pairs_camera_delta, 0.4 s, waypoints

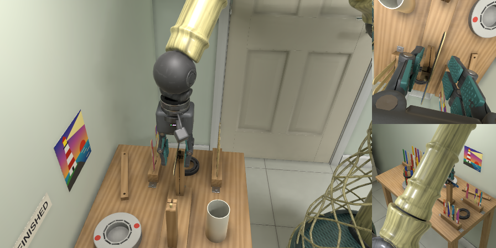R -25 76 731, -1 78 63, -100 -7 7, 44. Base. Camera 691, 0 -80 -60

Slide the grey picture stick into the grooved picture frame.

position x=+0 y=-3 z=+0 rotation rx=-2.5 ry=-0.2 rz=+0.0 | base forward=+0 left=+0 turn_left=+0.0
